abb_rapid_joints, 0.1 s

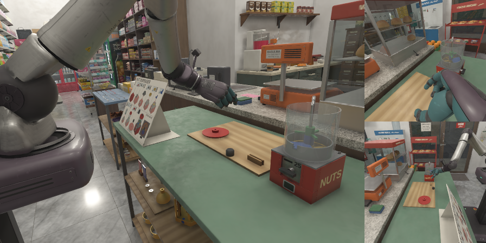R joints 19 50 52 105 66 -67 0, 644 85 202, 66 21 -72, 32 -95 1, 32, tips 15 14 124, 15 79 125, 6 44 74, -10 40 66, -21 39 59. Torso joints 720. Base. Camera 128 -511 391, 45 84 -31, 87 -50 -7
MoveAbsJ [18.8,50.1,51.7,105.4,65.7,-67.0,0.4], vmax, fine, tool0;
g_MoveTo 31.8;
Set_thumb [15.2,14.4,124.3];
Set_index [15.2,78.7,125.3];
Set_middle [6.2,43.7,74.2];
Set_ring [-9.9,40.2,66.4];
Set_little [-21.0,39.2,59.3];
Set_torso [720.1];
Set_base [0.0,0.0,0.0];

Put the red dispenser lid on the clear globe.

MoveAbsJ [11.5,56.8,49.6,100.9,61.4,-66.6,0.9], vmax, fine, tool0;
g_MoveTo 32.0;
Set_thumb [15.3,14.1,124.3];
Set_index [15.2,78.9,125.3];
Set_middle [6.2,43.7,74.3];
Set_ring [-9.9,40.3,66.6];
Set_little [-21.5,39.2,58.9];
Set_base [-0.1,0.0,0.0];
